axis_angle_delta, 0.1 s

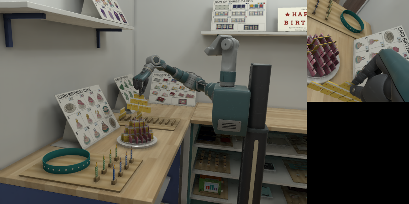R 531 -142 236, 6 8 -100, 38 92 9, 0, tips 15 40 125, 16 53 126, 6 44 68, -10 41 61, -21 40 55. Base. Camera 84 1333 504, 24 -95 -20, -97 -25 2

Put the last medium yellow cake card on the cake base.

position: -0.4 2.6 0.4; rotation: 0.01 0.01 1.00 9.7; thumb: 0.0 0.6 -0.2; index: 0.1 -0.6 -0.2; middle: 0.0 0.0 0.0; ring: 0.0 0.0 0.0; little: 0.0 0.0 0.0
base: 0.0 0.0 0.0
